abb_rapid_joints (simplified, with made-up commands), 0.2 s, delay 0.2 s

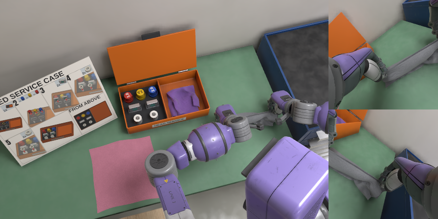R joints 94 80 -103 122 36 -52 72, 435 -326 57, 1 0 -100, 99 -14 1, 0, tips 16 41 122, 23 54 124, 6 52 123, -10 43 56. L joints 85 4 -90 94 30 -84 84, 462 -130 55, 1 0 -100, -99 14 -1, 0, tips 15 -41 123, 22 -55 125, 4 -56 125, -13 -50 122. Torso joints 493. Base. Camera 69 255 1300, 39 -13 -91, -38 -93 -3
T_ROB_R: MoveAbsJ [94.5,79.9,-103.0,121.6,35.7,-51.7,72.2], v10, fine, tool0;
T_ROB_R: g_MoveTo 0.0;
T_ROB_R: Set_thumb [16.3,41.3,122.3];
T_ROB_R: Set_index [23.3,53.6,124.4];
T_ROB_R: Set_middle [6.2,52.2,123.5];
T_ROB_R: Set_ring [-9.9,42.8,56.0];
T_ROB_L: MoveAbsJ [84.6,4.3,-90.3,93.6,29.8,-84.4,83.5], v10, fine, tool0;
T_ROB_L: g_MoveTo 0.0;
T_ROB_L: Set_thumb [15.3,-40.8,123.0];
T_ROB_L: Set_index [21.7,-55.0,125.2];
T_ROB_L: Set_middle [3.6,-55.9,125.3];
T_ROB_L: Set_ring [-12.8,-49.5,121.8];
Set_torso [493.3];
Set_base [0.0,0.0,0.0];

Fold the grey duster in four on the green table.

T_ROB_R: MoveAbsJ [95.7,83.6,-100.6,126.7,32.0,-53.2,73.8], v150, fine, tool0;
T_ROB_R: g_MoveTo 0.4;
T_ROB_R: Set_thumb [16.3,51.9,118.3];
T_ROB_R: Set_index [21.9,47.1,121.7];
T_ROB_R: Set_middle [5.8,48.5,121.4];
T_ROB_R: Set_ring [-9.9,42.8,55.9];
T_ROB_L: MoveAbsJ [87.0,4.9,-90.9,98.7,25.3,-87.5,86.6], v150, fine, tool0;
T_ROB_L: Set_thumb [17.2,-53.7,117.9];
T_ROB_L: Set_index [20.5,-44.9,121.2];
T_ROB_L: Set_middle [4.3,-51.4,123.1];
T_ROB_L: Set_ring [-12.8,-49.9,121.8];
Set_base [0.1,-0.2,0.0];
